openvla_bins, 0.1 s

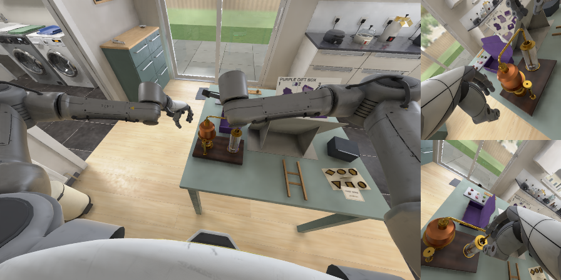R 93 -96 608, -1 62 79, 44 -71 56, 24, tips 15 30 134, 26 70 135, 7 71 135, -11 43 71. L -130 -85 700, 0 64 77, -63 60 -49, 42, tips 14 -22 134, 25 -80 135, 7 -80 135, -11 -43 71. Base. Camera 732, 0 -63 -78

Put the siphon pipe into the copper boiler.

133 132 120 128 128 128 59 128 128 128 128 128 128 128 128 128 128 128 128 128 128 128 128 128 128 103 128 128 128 128 128 128 128 128 128 128 128 128 128 128 128
